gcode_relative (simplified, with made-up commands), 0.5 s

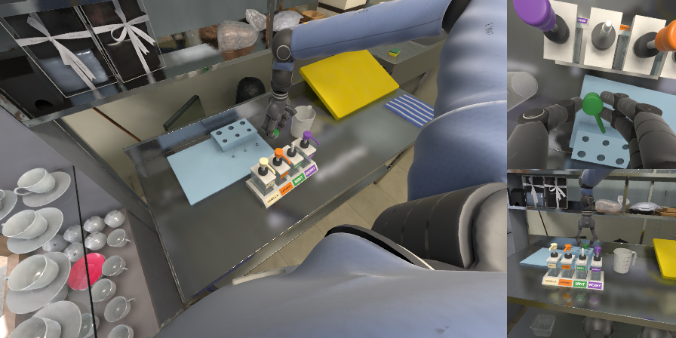R 701 -398 189, 1 0 -100, -33 94 -1, 27, tips 0 -26 176, 15 24 178, -15 24 178. Head -24 53. Camera 124 -38 806, 55 -23 -80, -40 -92 0

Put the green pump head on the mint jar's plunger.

G91 G1 X-7.2 Y-0.5 Z19.7 A0.3 B-0.2 C20.5 S12.1
